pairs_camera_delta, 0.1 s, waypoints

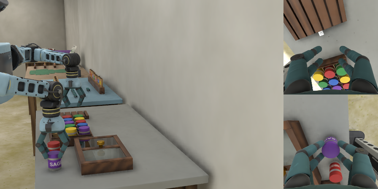R -307 203 1286, 2 98 19, -100 3 -9, 32, tips 19 -23 131, 19 25 131, -19 24 131, -19 -25 132. L -345 45 1862, 2 98 19, 100 0 -8, 43, tips 19 29 131, 19 -30 131, -19 -29 131, -19 29 131. Base. Camera 502, -1 -98 -19

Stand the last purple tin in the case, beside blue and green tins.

R: position x=-1 y=-1 z=+0 rotation rx=-0.1 ry=+0.8 rz=+0.2 grip=-17 thumb thumb_x=+0 thumb_y=+3 thumb_z=+0 index index_x=+0 index_y=-5 index_z=+0 middle middle_x=+0 middle_y=-3 middle_z=+0 ring ring_x=+0 ring_y=+6 ring_z=+0 | L: rotation rx=+0.1 ry=+0.2 rz=+0.0 grip=+1 thumb thumb_x=+0 thumb_y=+0 thumb_z=+0 index index_x=+0 index_y=+1 index_z=+0 middle middle_x=+0 middle_y=+0 middle_z=+0 ring ring_x=+0 ring_y=+0 ring_z=+0 | base forward=+0 left=+0 turn_left=-0.1
